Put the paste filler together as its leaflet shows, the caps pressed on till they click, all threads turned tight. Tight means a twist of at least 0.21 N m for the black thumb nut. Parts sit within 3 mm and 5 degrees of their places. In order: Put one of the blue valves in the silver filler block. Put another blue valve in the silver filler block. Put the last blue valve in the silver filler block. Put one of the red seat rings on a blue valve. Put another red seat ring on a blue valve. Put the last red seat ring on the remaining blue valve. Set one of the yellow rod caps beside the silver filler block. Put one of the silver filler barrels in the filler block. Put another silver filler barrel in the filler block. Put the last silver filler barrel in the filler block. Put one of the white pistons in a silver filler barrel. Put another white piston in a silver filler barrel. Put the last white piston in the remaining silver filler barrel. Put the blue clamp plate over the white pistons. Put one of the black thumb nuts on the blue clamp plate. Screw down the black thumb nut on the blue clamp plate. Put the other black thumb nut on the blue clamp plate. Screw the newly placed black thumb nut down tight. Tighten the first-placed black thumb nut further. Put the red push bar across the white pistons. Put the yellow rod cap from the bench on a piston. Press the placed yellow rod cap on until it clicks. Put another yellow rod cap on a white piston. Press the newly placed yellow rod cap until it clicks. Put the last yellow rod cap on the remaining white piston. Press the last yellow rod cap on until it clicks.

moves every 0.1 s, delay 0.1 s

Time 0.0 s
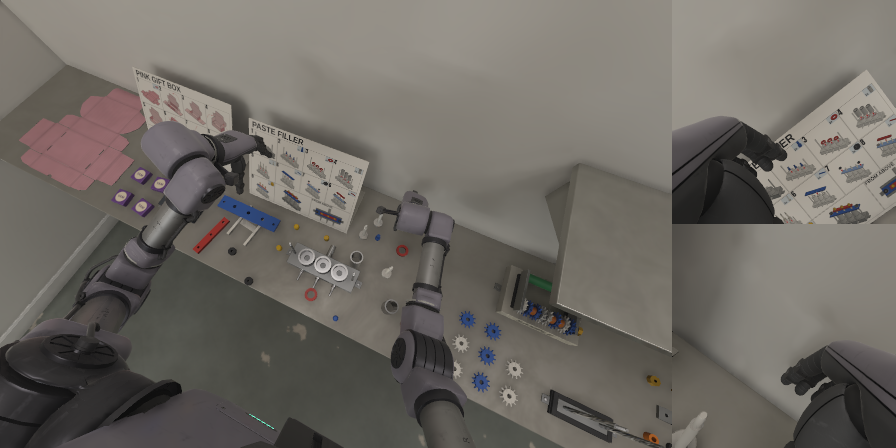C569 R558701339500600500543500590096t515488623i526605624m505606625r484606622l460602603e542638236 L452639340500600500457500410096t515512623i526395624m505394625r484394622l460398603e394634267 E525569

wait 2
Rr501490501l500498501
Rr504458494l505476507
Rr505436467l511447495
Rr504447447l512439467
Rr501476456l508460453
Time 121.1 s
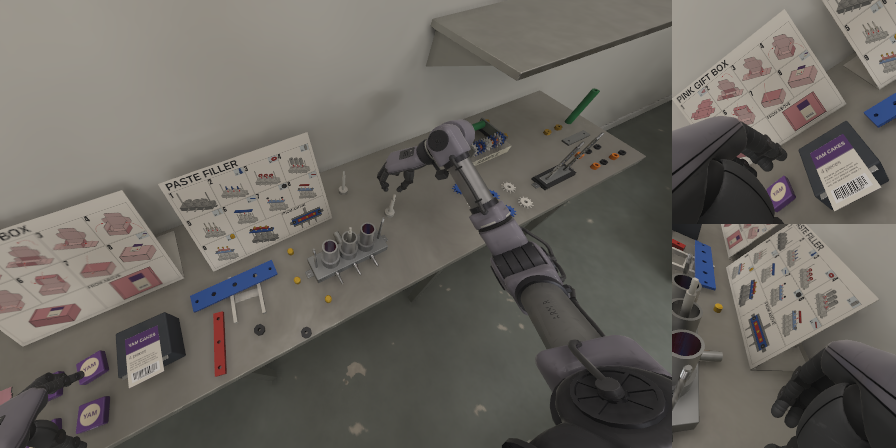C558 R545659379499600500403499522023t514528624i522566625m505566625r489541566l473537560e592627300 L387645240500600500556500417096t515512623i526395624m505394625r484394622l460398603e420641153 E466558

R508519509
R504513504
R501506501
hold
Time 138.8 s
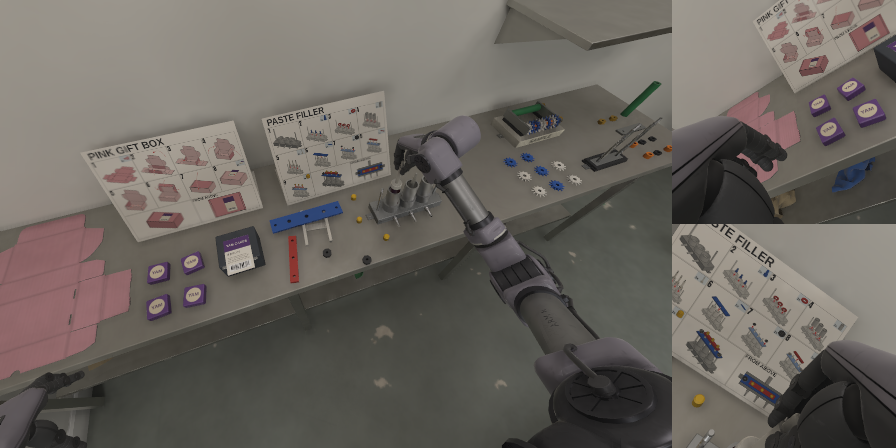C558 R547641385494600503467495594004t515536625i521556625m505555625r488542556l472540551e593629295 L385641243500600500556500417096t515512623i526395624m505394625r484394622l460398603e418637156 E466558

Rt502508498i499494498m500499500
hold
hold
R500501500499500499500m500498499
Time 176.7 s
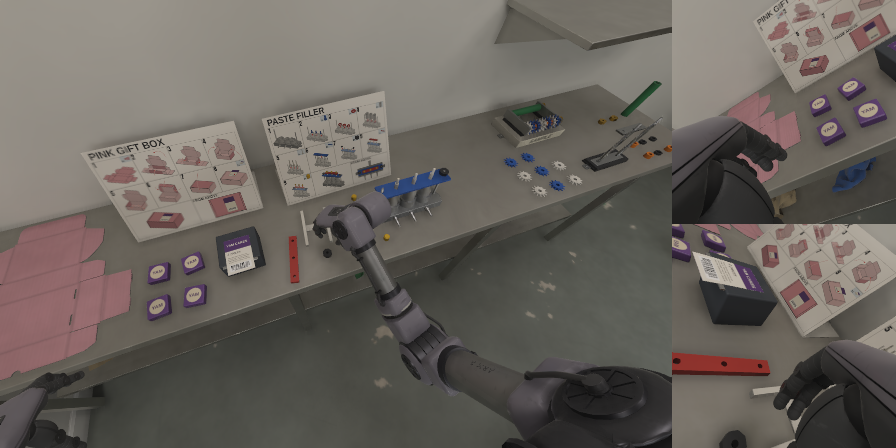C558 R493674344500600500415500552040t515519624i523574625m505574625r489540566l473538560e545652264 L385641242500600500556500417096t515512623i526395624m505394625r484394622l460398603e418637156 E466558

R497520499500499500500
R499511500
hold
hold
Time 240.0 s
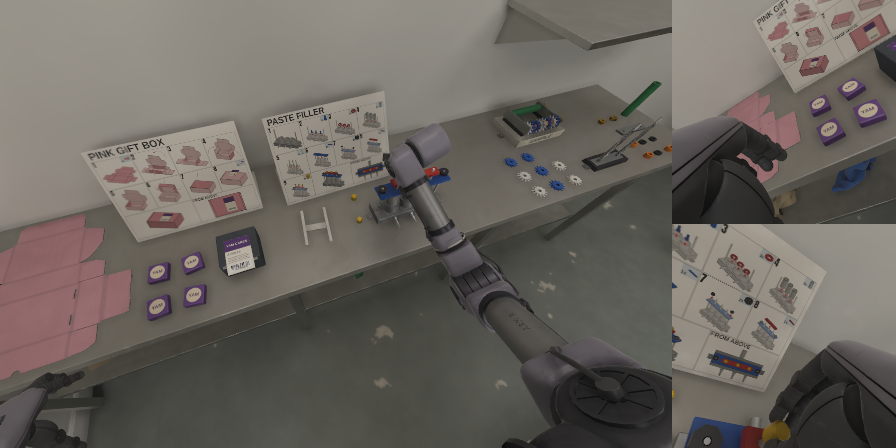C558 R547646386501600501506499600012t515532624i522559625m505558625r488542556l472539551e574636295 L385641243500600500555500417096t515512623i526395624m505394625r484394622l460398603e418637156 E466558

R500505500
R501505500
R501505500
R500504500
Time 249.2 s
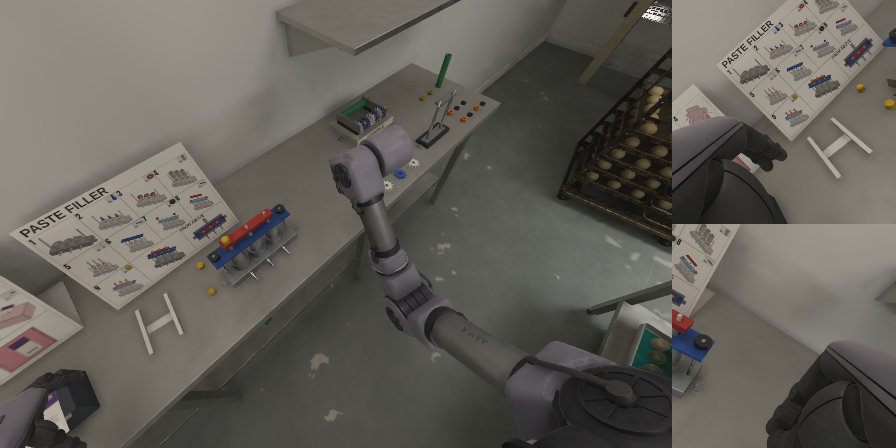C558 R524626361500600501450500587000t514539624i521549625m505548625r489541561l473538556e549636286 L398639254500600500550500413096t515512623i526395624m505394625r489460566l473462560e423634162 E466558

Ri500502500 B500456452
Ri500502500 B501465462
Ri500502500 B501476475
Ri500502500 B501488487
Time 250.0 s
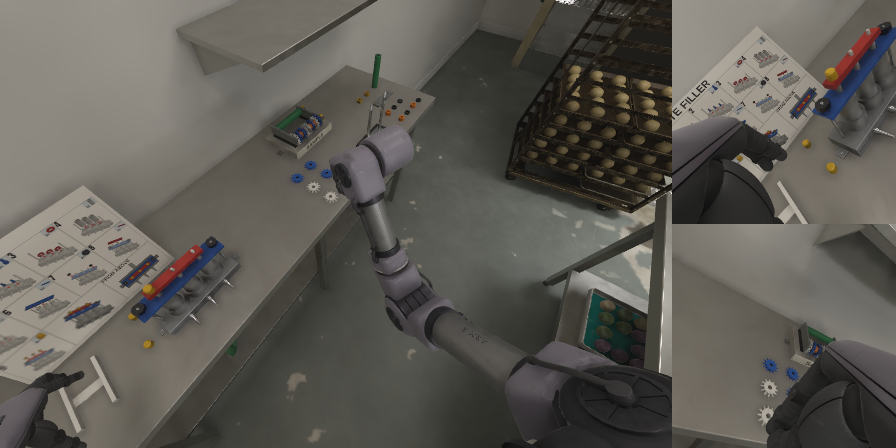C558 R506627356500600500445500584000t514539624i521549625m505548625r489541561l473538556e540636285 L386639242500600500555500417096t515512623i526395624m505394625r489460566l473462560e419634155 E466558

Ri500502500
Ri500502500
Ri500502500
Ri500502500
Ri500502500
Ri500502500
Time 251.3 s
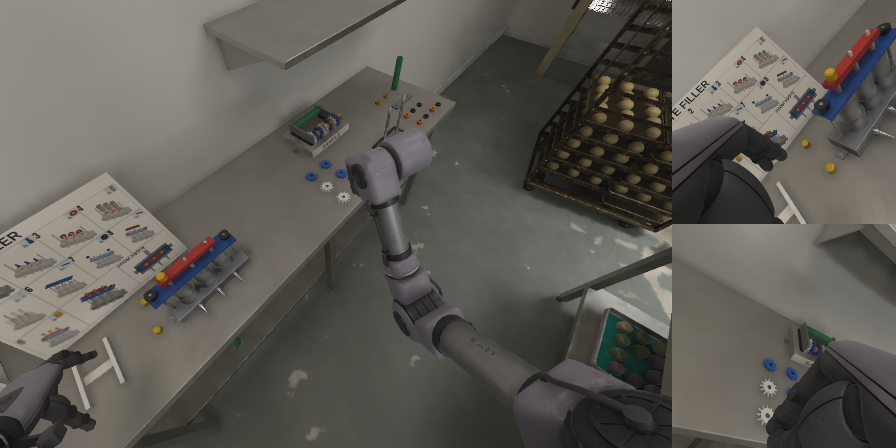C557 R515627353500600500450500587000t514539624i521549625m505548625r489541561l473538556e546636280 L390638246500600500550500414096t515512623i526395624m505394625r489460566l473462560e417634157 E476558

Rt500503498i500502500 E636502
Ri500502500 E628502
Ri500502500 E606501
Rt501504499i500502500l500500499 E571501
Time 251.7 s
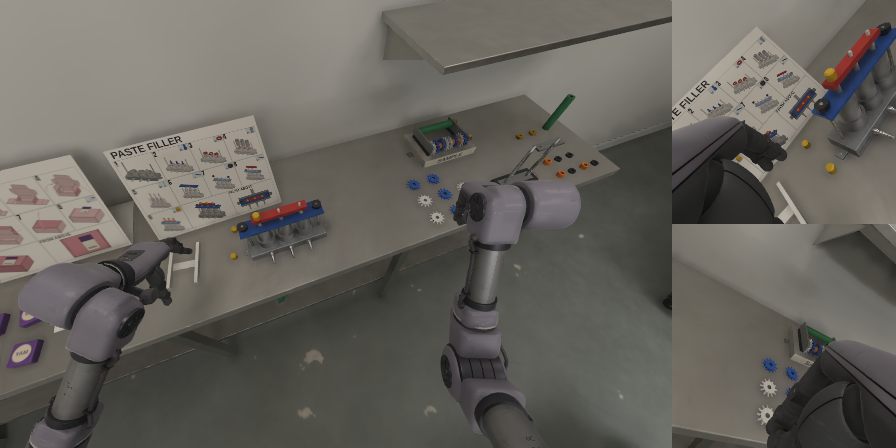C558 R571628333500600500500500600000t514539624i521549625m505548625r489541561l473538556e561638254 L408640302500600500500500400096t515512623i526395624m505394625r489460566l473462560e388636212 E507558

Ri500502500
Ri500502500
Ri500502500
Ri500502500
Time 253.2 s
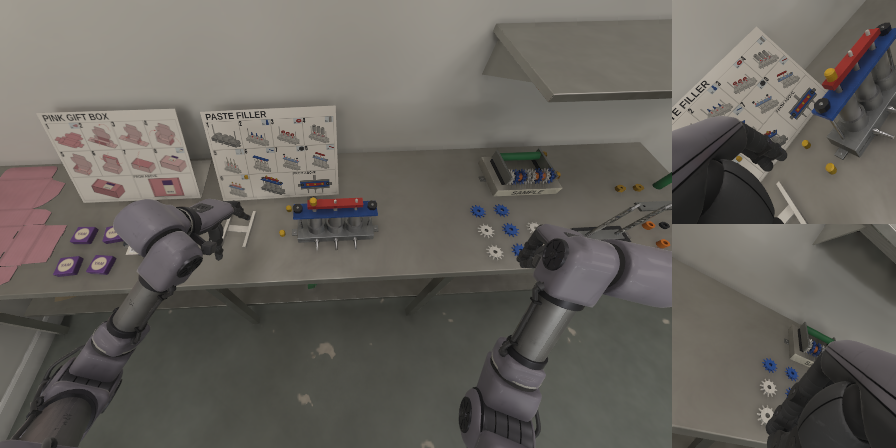C559 R600629306500600500531500595000t514539624i521549625m505548625r489541560l473538555e565638234 L436640329500600500469500405096t515512623i526395625m505394625r489460566l473462560e389637249 E518559

L510501517500497500500t500491501i499509501m500510500
L515508524500496500500t500489501i499510500m500511500
Rt500503499 L519517531500495500500t500489500i499510500m500511500
L523526536500493500500t500489500i499510500m500511500
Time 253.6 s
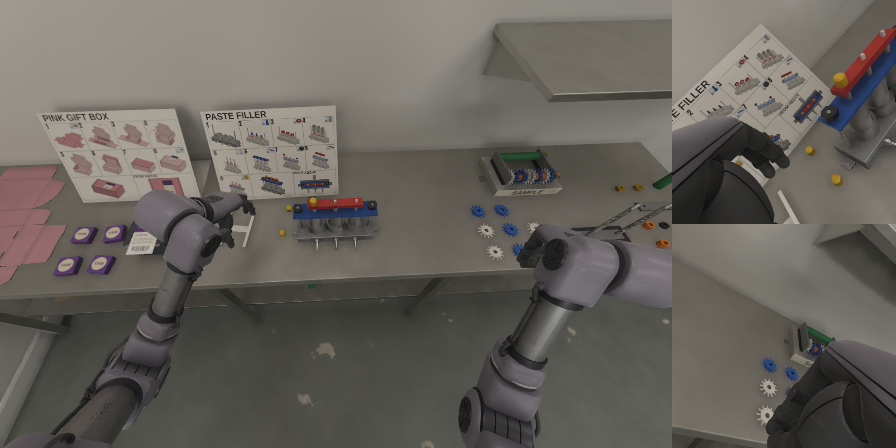C559 R600629306501600500531500595000t514539624i521549625m505548625r489541560l473538555e565638234 L442643338501600500474500403077t515500625i525408626m505407625r489460566l473462560e412645255 E518559

L525535538500493501500t500489500i499511500m500511500
L524541536501494501500t500489500i499511500m500511500
L519545532501494501500t500489500i499510500m500511500
L514546525501495501500t500490500i499510500m500511500
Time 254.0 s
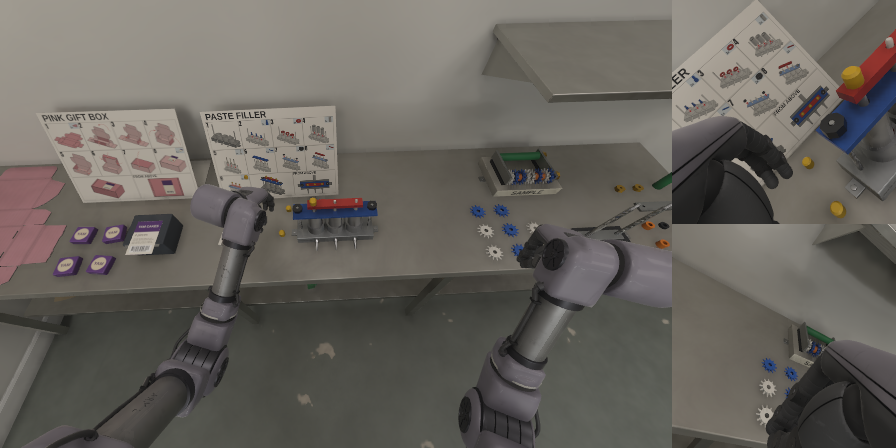C559 R600629306501600500531500595000t514539624i521549625m505548625r489541560l473538555e565638234 L451660353500600499483499401051t515486625i523421626m505421625r489460566l473462560e435648259 E518559

L510544518501497501500t500491500i500505500m500507500
L507539511501498500500t500492500i499506500m500505500
L503532506t500497500i500505500m500504500
L501524503501499500500t500501500i500502500m500501500
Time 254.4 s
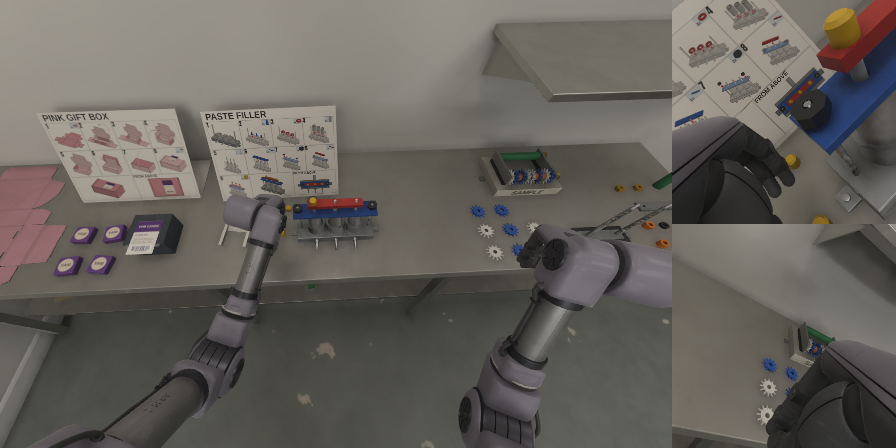C559 R600629306500600500531500595000t514539624i521549625m505548625r489541560l473538555e565638234 L455677359500600499487499401033t515477625i523429626m505430625r489460566l473462560e440648258 E518559

L500516501t500492498i500505499m500505499r500500499l500500499
Lt500499500i500501500m500501500r500501500
Ri500502500 Lt500496499i500503499m500502499
Lt500502500i500499500m500499500r500500501
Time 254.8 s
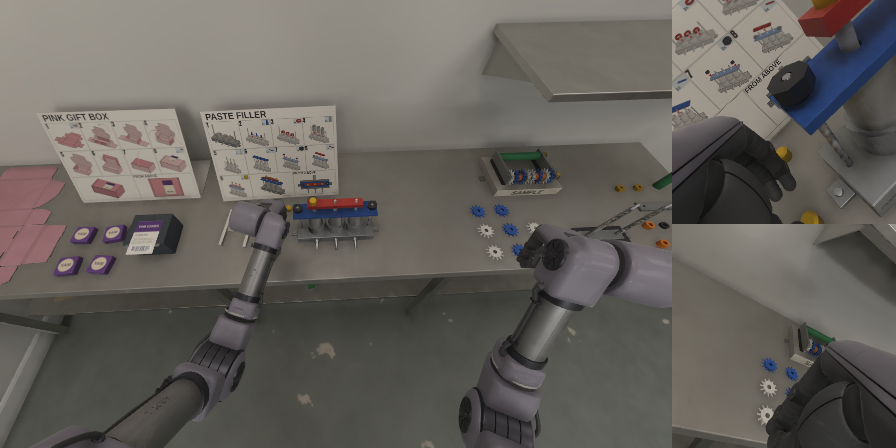C559 R600629306500600500531500595000t514539624i521549625m505548625r489541560l473538555e565638234 L455680359500600500487500401028t515475624i522431625m505431625r489460566l473462559e440649257 E518559

Ri500502500 Lt500501500
Rt501504499i500502500 Lm500499501
Ri500502500
Ri500502500
Ri500502500
Ri500502500
Ri500502500
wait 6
Rt500503499 L500509500
L500518500
Ri500503500 L500520500
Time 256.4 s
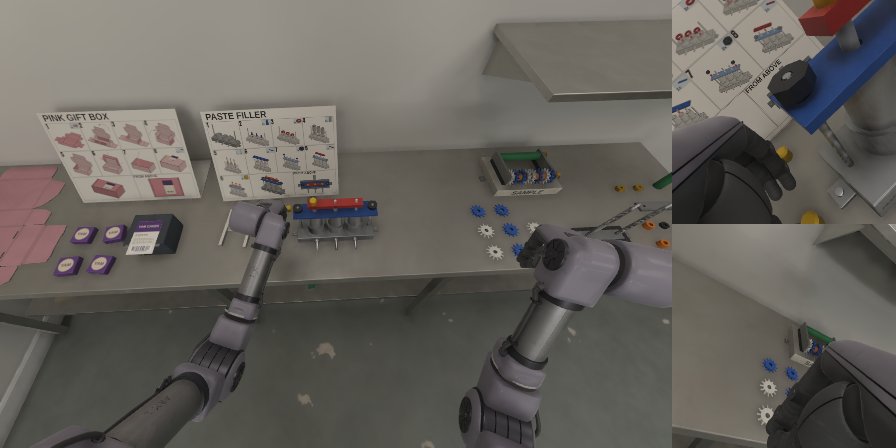C559 R600629306500600500531500595000t514539624i521549625m505548625r489541560l473538555e565638234 L455682359500600500487500401030t515475624i522431625m505431626r489460567l473462559e440649256 E518559

Ri500503500 L500518500t500499500i500501500m500502500
Ri500502500 L500513500t500496500i500504500m500506500
Ri500502500 L500510500
L499506500t500496500i500505500m500506499
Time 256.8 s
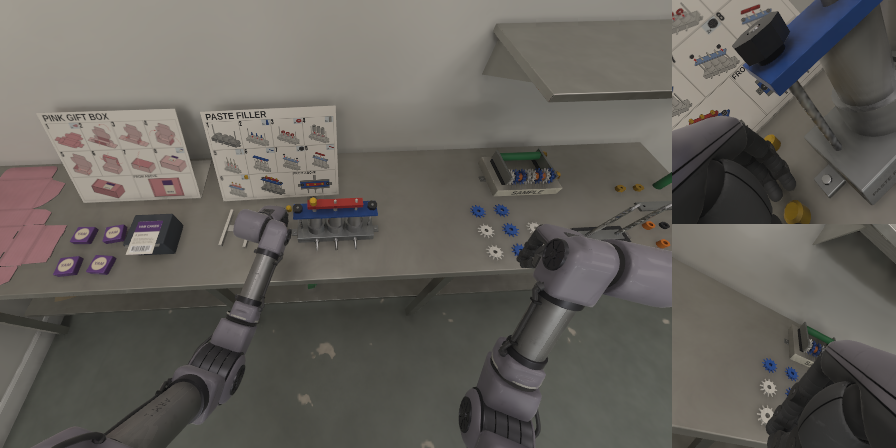C559 R600629306500600500531500595000t514539624i521549625m505548625r489541560l473538555e565638234 L455689359500600500487500401023t515473624i522434625m505435626r489460567l473462559e440649255 E518559

Lt500497500i500505500m500506499
Lt500497500m500505500
Ri500502500 Lt500497500i500505500m500504500
Ri500502500 Lt500501500i500505500m500504500
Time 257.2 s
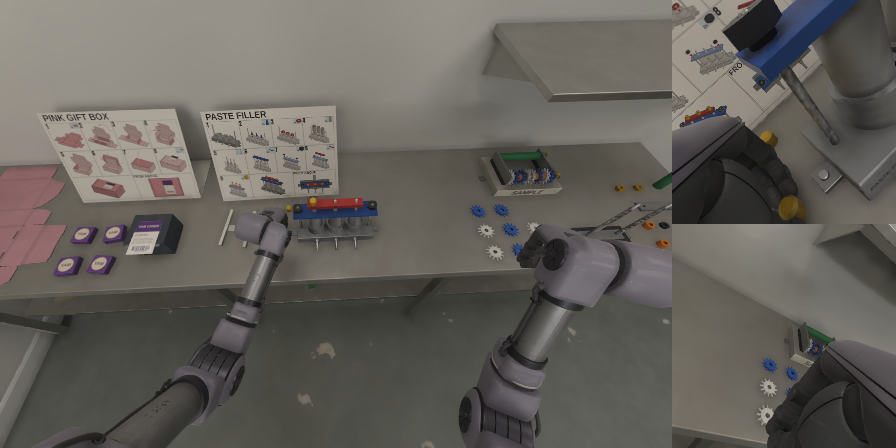C559 R600629306500600500531500595000t514539624i521549625m505548625r489541560l473538555e565638234 L455690359500600500487500401016t515470624i522438625m505441625r489460567l473462559e440649255 E518559

Ri500502500 Lt499500500i500501500m500501500
Ri500502500 Lt501492498i500503499m500503499r500500498
Rt501504499i500502500 Lt502482495i500505498m500505497r500500497l500500498
Ri500502500 L501497500t502479493i499508497m500508496
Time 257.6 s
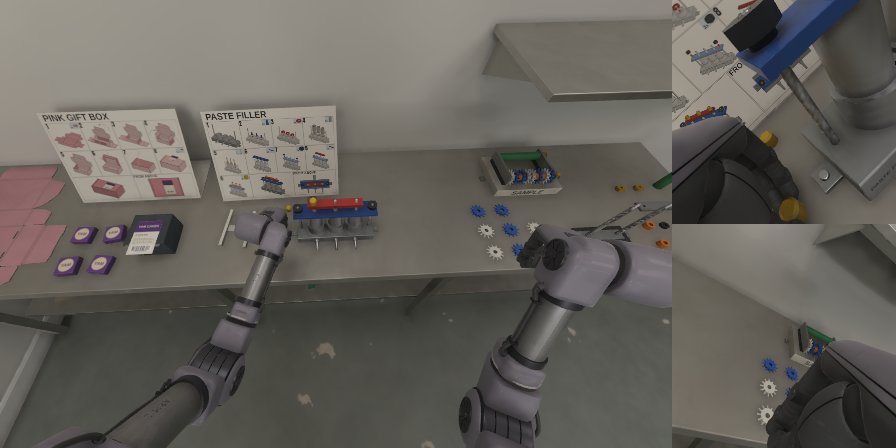C559 R600629306500600500531500595000t514539624i521549625m505548625r489541560l473538555e565638234 L455690359500600500487500401014t515470624i522440625m505442625r489460566l473462559e440649255 E518559

Ri500502500 L501492500r500500497l500500497
Ri500502500 L500483500i499511496m500509496r500500497
Ri500502500 L499478500l500500498
Ri500502500 L500485501r500500497l500500498
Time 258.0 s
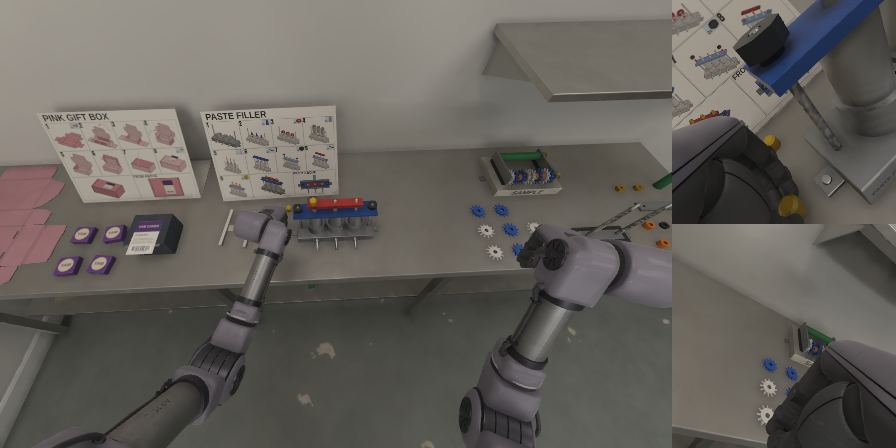C559 R600629306500600500531500595000t514539624i521549625m505549625r489541560l473538555e565638234 L455684359500600500487500401012t515467623i522439625m505442625r489460561l473462556e440649256 E518559

Ri500502500 L500494500l500500498
Lr500499497l500499498
L500500500
Lr500499498l500499498
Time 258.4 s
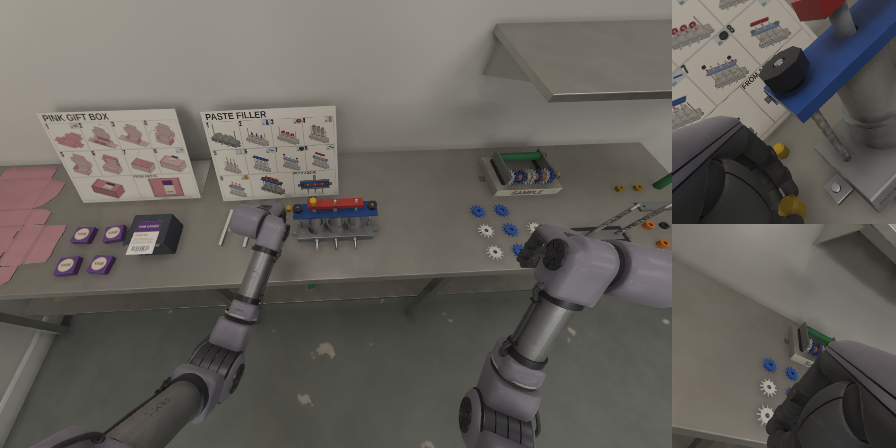C559 R600629306500600500531500595000t514539624i521549625m505549625r489541560l473538555e565638234 L455683359500600500487500401012t515467624i522439625m505442625r488459559l473462554e440649256 E518559

Rt500503499
Lr500499498l500499498
hold
hold
hold
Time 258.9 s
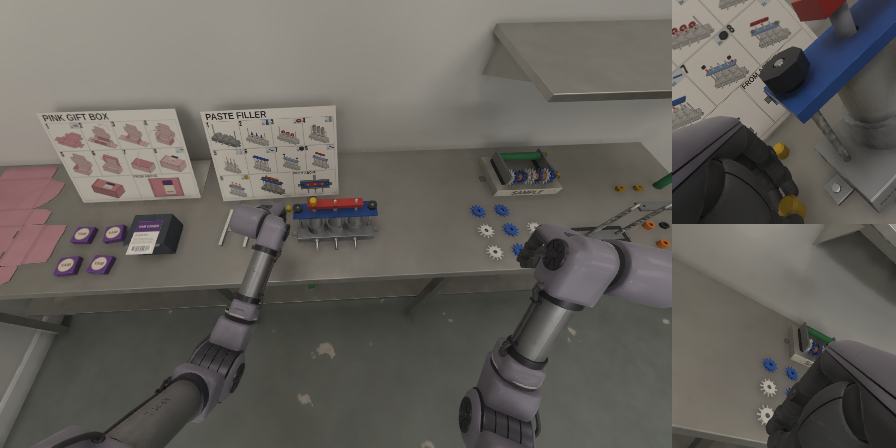C559 R600629306500600500531500595000t514539624i521549625m505549625r489541560l473538555e565638234 L455682359500600500487500401012t515467624i522439625m505442625r488458556l472461551e440649256 E518559

L500491500
L500479500
L501466500
L503458500500502500500
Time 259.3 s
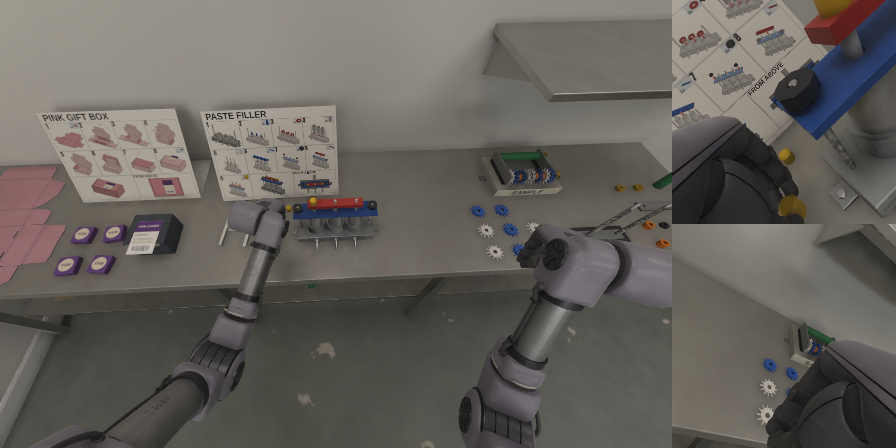C559 R600629306500600500531500595000t514539624i521549625m505549625r489541560l473538555e565638234 L455675359500600500487500401012t515467624i522439625m505442625r488458556l472460551e440648258 E518559

L511447501500506500500
L520440502500511500500
Ri500502500 L533441503500518499500
Ri500502500 L544446504500524499500
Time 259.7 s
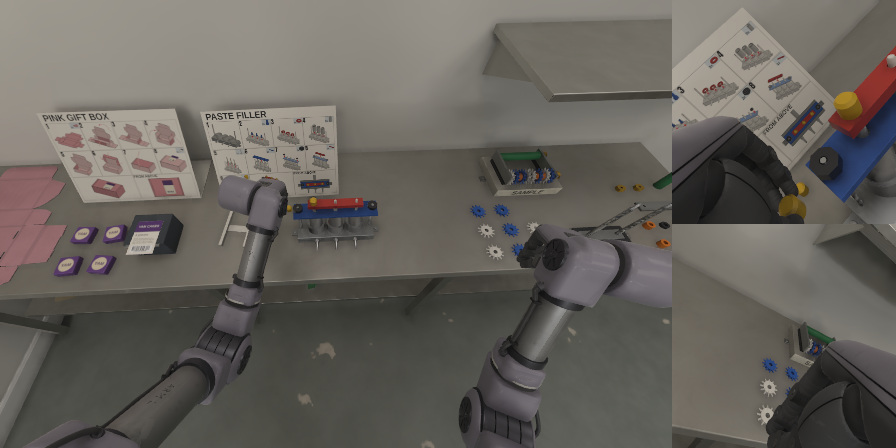C559 R600629306500600500531500595000t514539624i521549625m505549625r489541560l473538555e565638234 L466649359501600501467501405012t515467624i522439625m505442625r488458556l472460551e446643267 E518559

Ri500502500 L554456504501529499500
Ri500502500 L560466504501533499500
Ri500502500 L564477504500535499500
Rt501504499i500502500 L563485505500535498500
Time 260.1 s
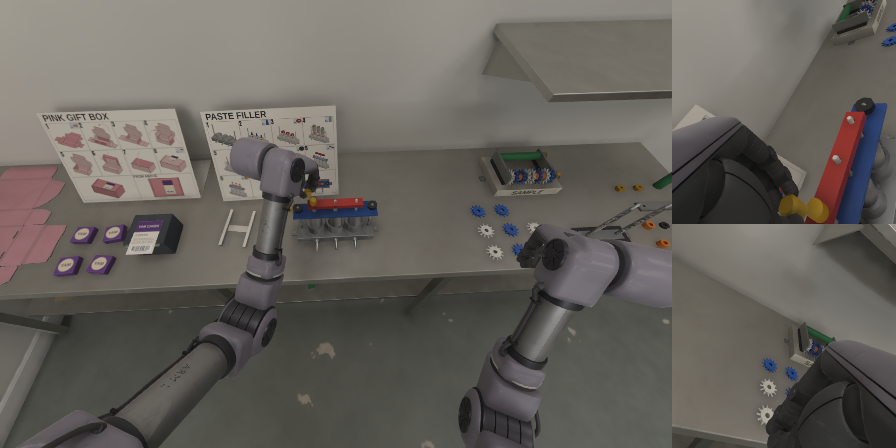C559 R600629306501600500531500595000t514539624i521549625m505549625r489541560l473538555e565638234 L491636361502600501427502431012t515467624i522439625m505442625r488458556l472460551e460631277 E518559

Ri500502500 L558495504501532498500
Ri500502500 L551502504501528498500
Ri500502500 L542510503501523499500
Ri500502500 L531514502501517499500
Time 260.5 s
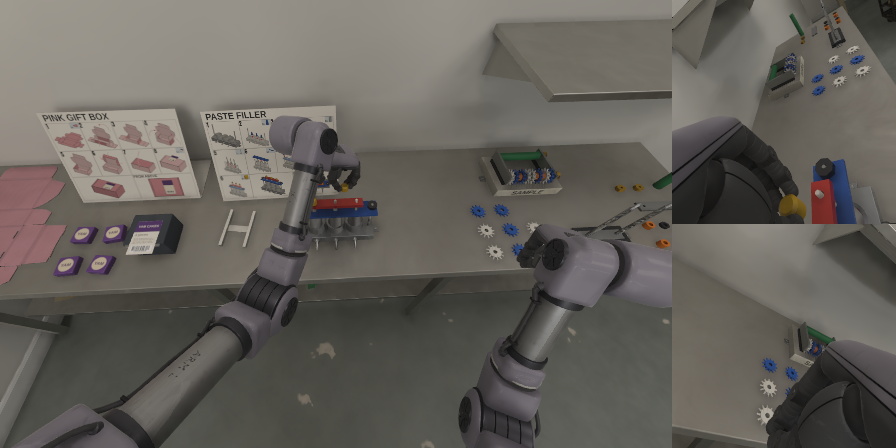C559 R600629306501600500531500595000t514539624i521549625m505549625r489541560l473538555e565638234 L510636362503600501408503461012t515467624i522439625m505442625r488458556l472460551e470621283 E518559

Ri500502500 L518516501500510499500
Ri500502500 L507515500
Ri500502500 L501509501
hold
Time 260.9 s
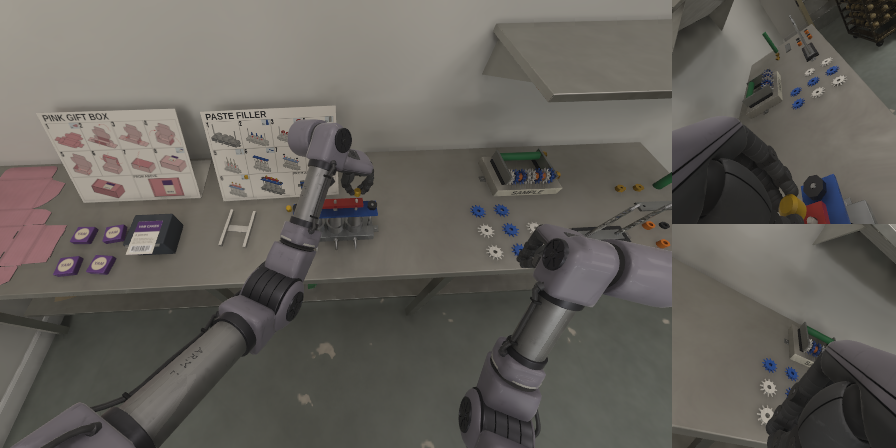C559 R600629306500600500531500595000t514539624i521549625m505549625r489541560l473538555e565638234 L514642362504600500405504470012t515467624i522439625m505442625r488458556l472460551e471619284 E518559

hold
hold
hold
Rt500503499
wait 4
Lt503483495i499512496r500499500l500499500
hold
L500501500
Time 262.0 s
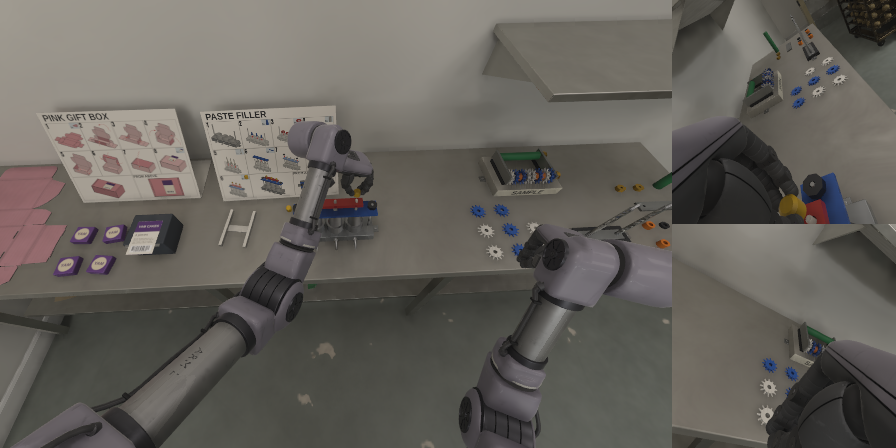C559 R600629306500600500531500595000t514539624i521549625m505549625r489541560l473538555e565638234 L514642362504600500405504469012t516468624i522440625m505443625r488457556l472460551e471619284 E518559

L500503499
L500505499
L501506499501501500500
L501506500
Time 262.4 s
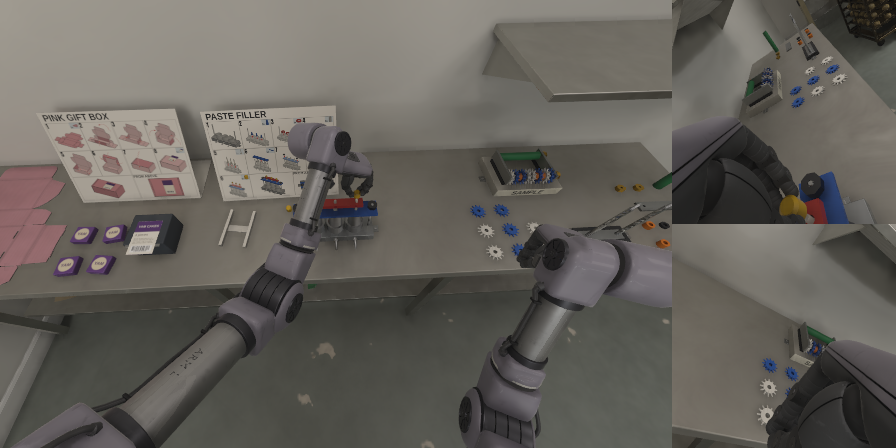C559 R600629306500600500531500595000t514539624i521549625m505549625r489541560l473538555e565638234 L514643362504600501405504470012t516468624i522440625m505443625r488457556l472460551e471620283 E518559

L500506500500500500500t502481494i499511496m500507497
Ri500502500 L500506500
L500506500
Ri500502500 L500505500
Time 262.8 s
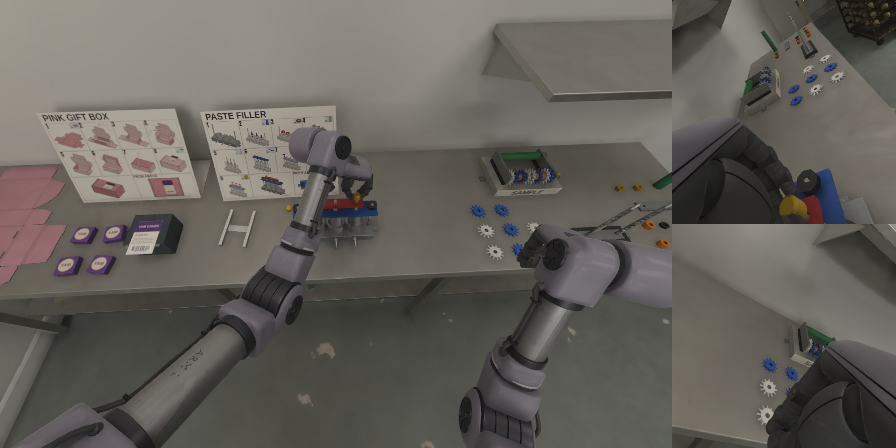C559 R600629306500600500531500595000t514539624i521549625m505549625r489541560l473538555e565638234 L515646362504600501405504470012t516468624i522440625m505443625r488457556l472460551e470621283 E518559

Ri500502500 L500504500
Ri500502500 L500504500
Ri500502500 L500505500
Ri500502500 L500505500
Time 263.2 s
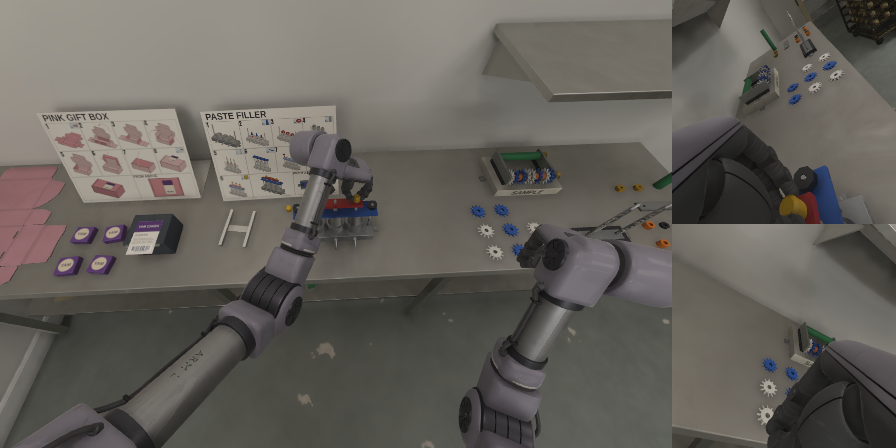C559 R600629306500600500531500595000t514539624i521549625m505549625r489541560l473538555e565638234 L515648362504600501405504470012t516468624i522440625m505443625r488457556l472460551e470621282 E518559

Rt501504499i500502500 L500504500
Ri500502500
Ri500502500
Ri500502500 Lt501482494
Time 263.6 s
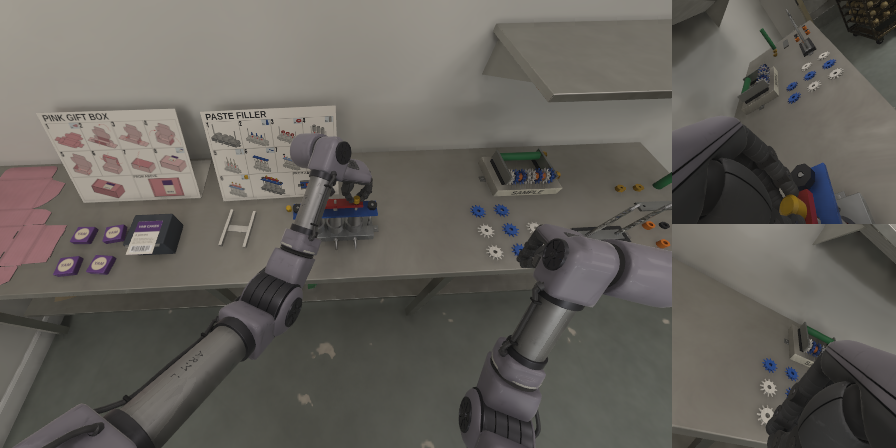C559 R600629306500600500531500595000t514539624i521549625m505549625r489541560l473538555e565638234 L515649362504600501405504470012t516468624i522440625m505443625r488457556l472460551e470622282 E518559

Ri500502500
Ri500502500
Ri500502500 Lt501484495i499509497m500506497
Ri500502500 Lt501493498i500504499m500503499
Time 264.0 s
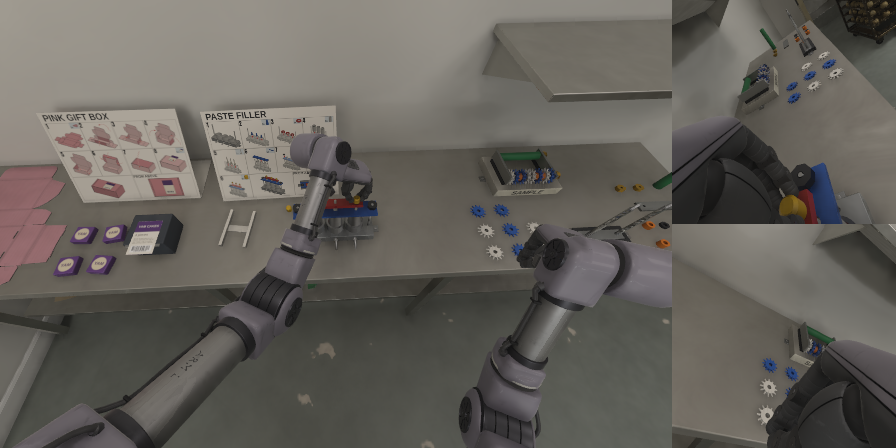C559 R600629306500600500531500595000t514539624i521549625m505549625r489541560l473538555e565638234 L515649362504600501405504470012t515468624i522440625m505443625r488457556l472460551e470622282 E518559

Ri500502500 Lt501500500i500499500m500500499
Lt500501500m500499500
Lt500501500i500499500
Lt500501500m500499500
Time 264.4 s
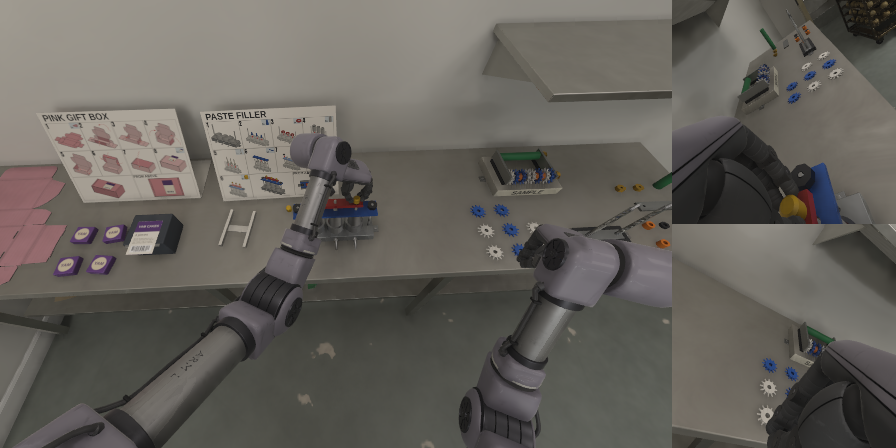C559 R600629306500600500531500595000t514539624i521549625m505549625r489541560l473538555e565638234 L515649362504600501405504470015t515470624i522438626m505441625r488457556l472460551e470622282 E518559

Rt500503499 Lt500502500i500498500m500498500
Lt500504500i500496500m500496500
Lm500496500
Lt500501500m500495500r500502504l500501503
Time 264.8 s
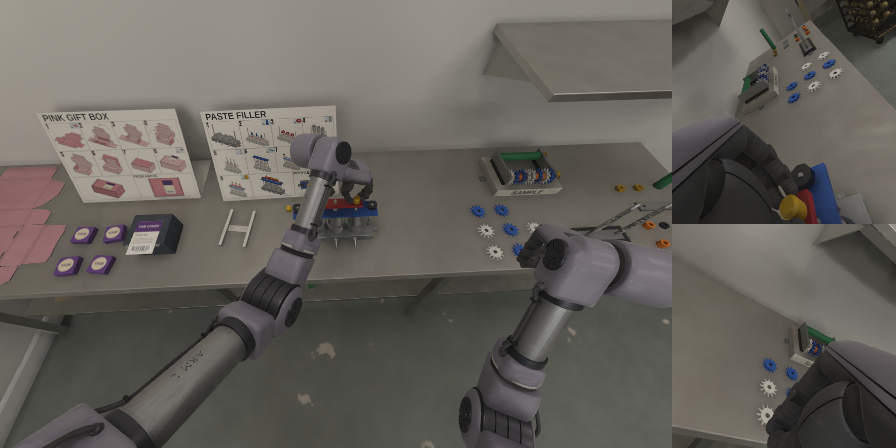C559 R600629306500600500531500595000t514539624i521549625m505549625r489541560l473538555e565638234 L515649362504600501405504470022t515473624i522435626m505438625r488457556l472460551e470622282 E518559

Lt500499500r500501505l500501504
L500494499500500502500r500501505l500501504
L501488498499500504500r500501505l500501504
L501487499r500501505l500501504
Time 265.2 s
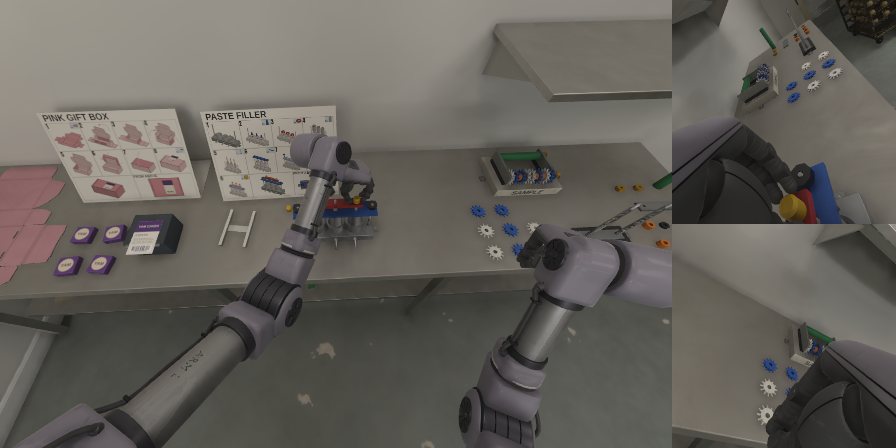C559 R600629306500600500531500595000t514539624i521549625m505549625r489541560l473538555e565638234 L514647362502600501405503470023t515473624i522434626m505434625r488458561l473461555e471621282 E518559

L501491500500500502500t500499500i500502500m500501500r500501504l500502504
L499495500t500495500i499506500m500504500
L500496500m500505500
Lt500495500i499506500m500505500
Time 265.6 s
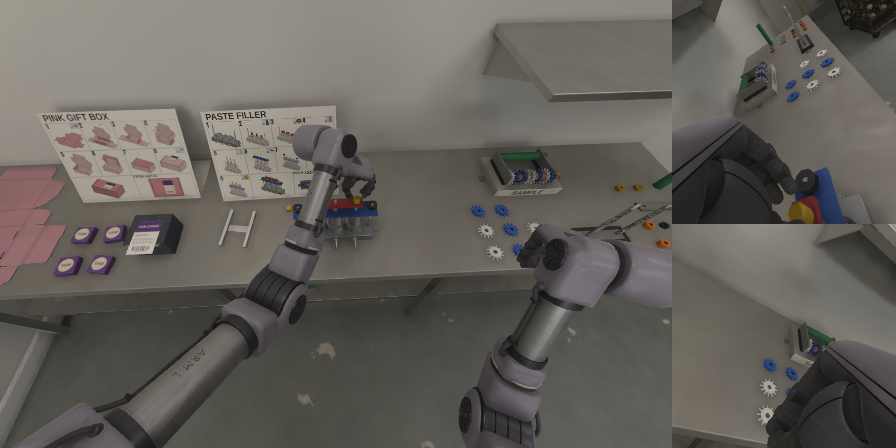C559 R600629306500600500531500595000t514539624i521549625m505549625r489541560l473538555e565638234 L515644362500600500405500470018t515470624i522437626m505437625r489460566l473463559e472619283 E518559

L500500500t500496500i499506500m500505500
Ri500502500 L500502500t500496500i499506500m500505500
L500504500t500496500i499507499m500505500
Ri500502500 L500504500t500495500i499506499m500505500
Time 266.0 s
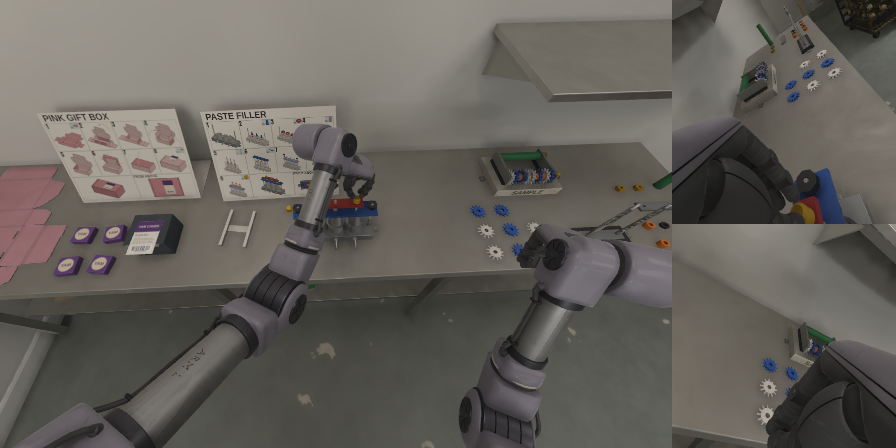C559 R600629306500600500531500595000t514539624i521549625m505549625r489541560l473538555e565638234 L515644362500600500405500470005t515464624i521446626m505443625r489460566l473463560e472619283 E518559

Ri500502500 L500504500t500495500m500505500
Ri500502500 L500505499t500495500m500505500
Ri500502500 L499506499t500495500
Ri500502500 L498509498t500492497i500504498m500503498l500500499
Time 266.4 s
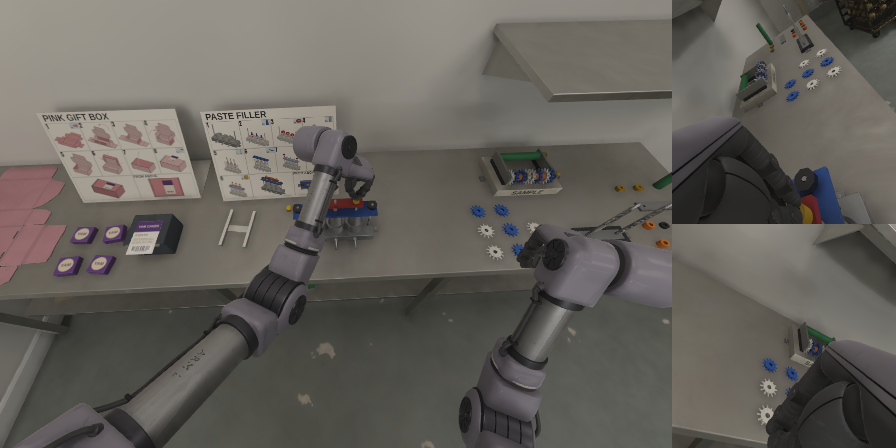C559 R600629306500600500531500595000t514539624i521549625m505549625r489541560l473538555e565638234 L515645362500600501405500470000t515460625i521448625m505450624r489460566l473463560e472620283 E518559

Ri500502500 L497511497t501490496i500505498m500503498r500500499l500499498
Rt501504499i500502500 L498513496t501492497i499506498m500501499r500500498
Ri500502500 L497515495
Ri500502500 L497516495
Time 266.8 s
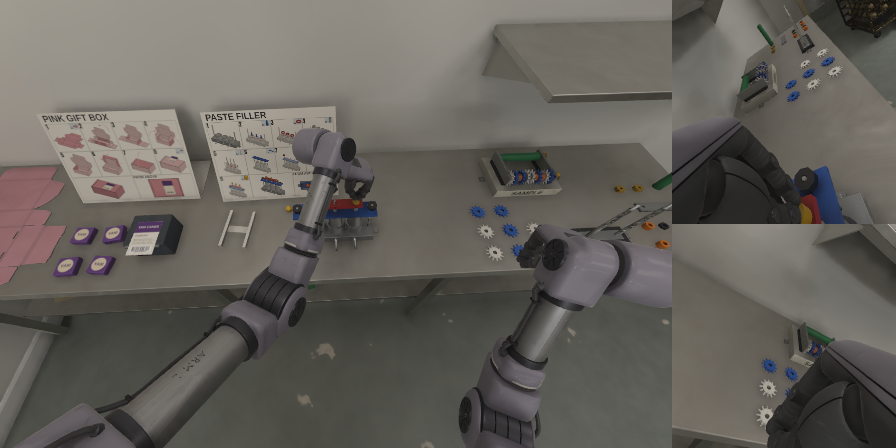C559 R599629301500600500532500595000t514539624i521549625m505549625r489541560l473538555e564639230 L515646358501600502404501471000t515459624i521448626m505451624r489460564l473462558e471621278 E518559

Ri500502500 L497516495
Ri500502500 L497517495
Ri500502500
Ri500502500
Ri500502500
Ri500502500
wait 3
Rt500503499
hold
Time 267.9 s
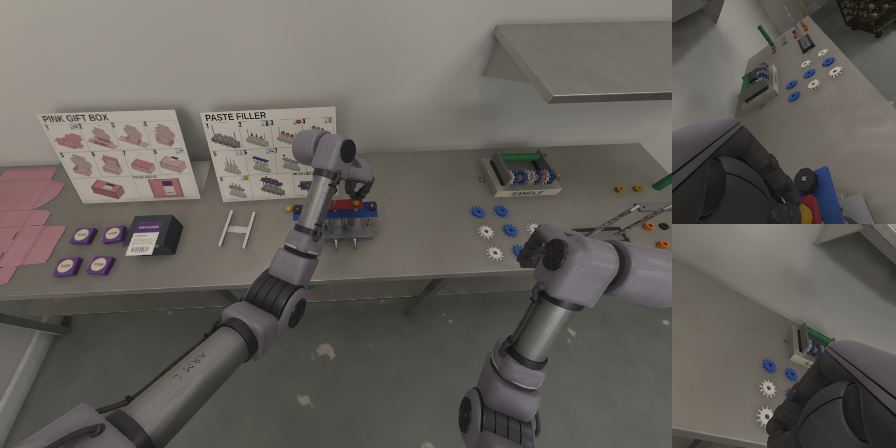C559 R599629301500600500532500595000t514539624i521549625m505549625r489541560l473538555e564639230 L515646358501600502404502471000t515459624i521448626m505451624r489460564l473462558e471621278 E518559

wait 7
L497516495
L497511496
L498506498
L499502499
L499497500t501493498m500501500
Ri500502500 L497489501t500499499i500501500m500496501
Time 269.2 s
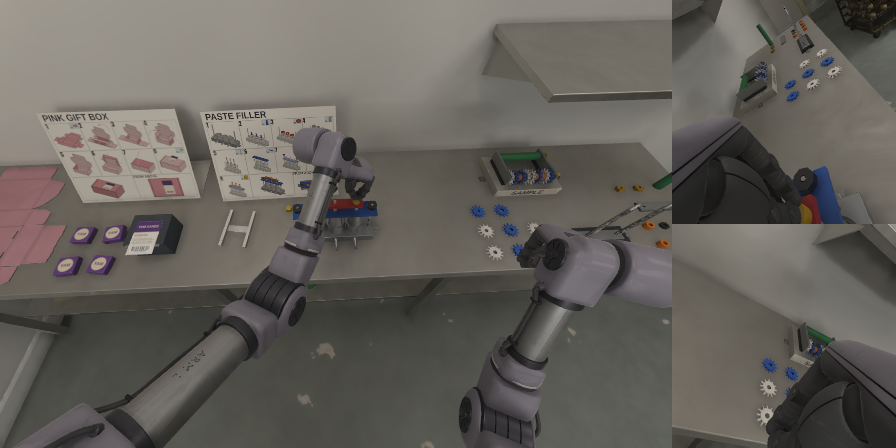C559 R600629306500600500531500595000t514539624i521549625m505549625r489541560l473538555e565638234 L515645361500600500405500470000t515458624i521448626m505450624r489460564l473462558e472620283 E518559

Ri500502500 L493482503500498500500t500510500i501489501m500487502r500500501l500500501
Ri500502500 L480485509500493500500t500516500i502484501m500482501r500500502l500501502
Ri500502500 L465494514500489500500t500516501i501485500m500484501
Ri500502500 L450505518500485500500i501490499m500491500
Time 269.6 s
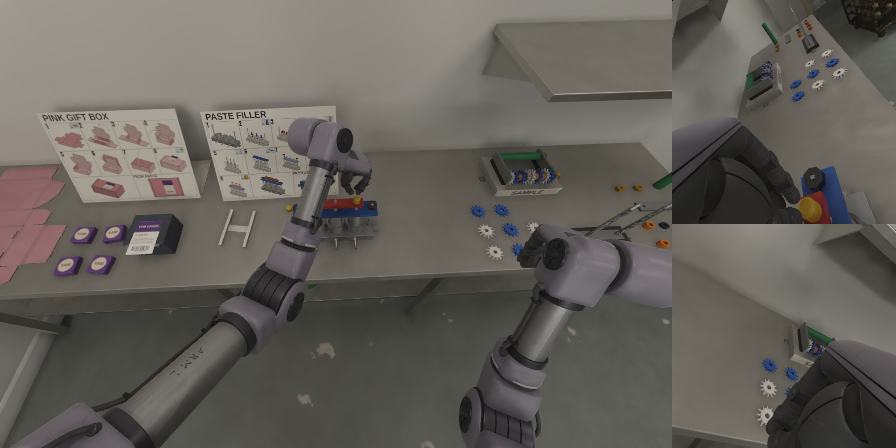C559 R600628306500600500531500595000t514539624i521549625m505549625r489541560l473538555e565638234 L509640364500600500407500464017t515469624i522437626m505437625r489460565l473462559e468620285 E518559

Ri500502500 L441514522500482500500t500504500
Ri500502500 L439523523500481500500
Ri500502500 L440528523500481500500
Rt501504499i500502500 L443535522500482500500
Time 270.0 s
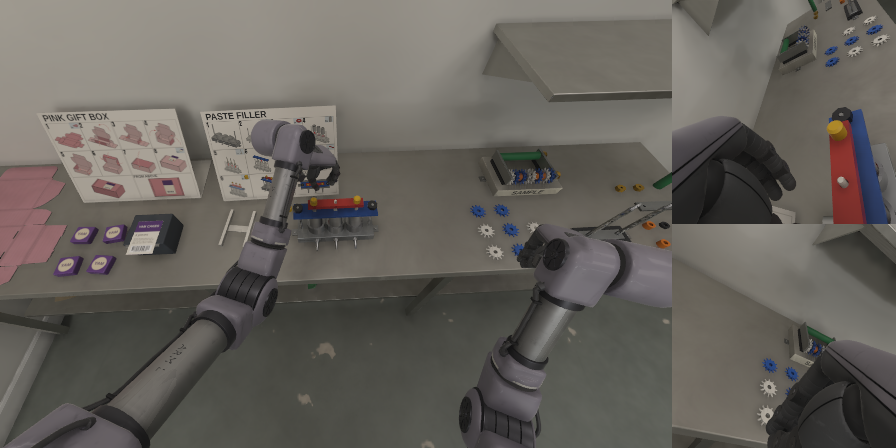C559 R600629306500600500531500595000t514539624i521549625m505549625r489541560l473538555e565638234 L482648375500600500421500438029t515475624i522431625m505431625r489460566l473463560e452625286 E518559

Ri500502500 L448539520500484500500
Ri500502500 L455545517500486500500
Ri500502500 L465546513501489500500
Ri500502500 L477544509501492500500
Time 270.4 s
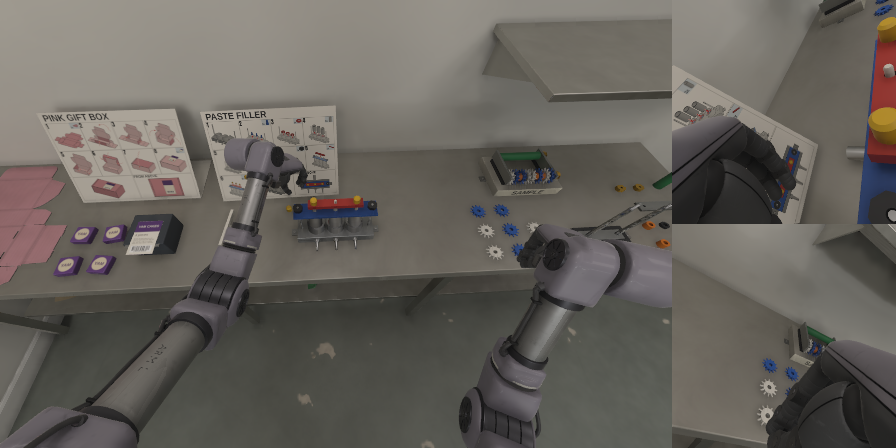C559 R600629306500600500531500595000t514539624i521549625m505549625r489541560l473538555e565638234 L464663381500600499434500425030t515475624i522431625m505431625r489460566l473463560e440628286 E518559

Ri500502500 L486540505501495500500
Ri500502500 L494531503
Ri500502500 L498521501500499501500
Ri500502500 L500511501
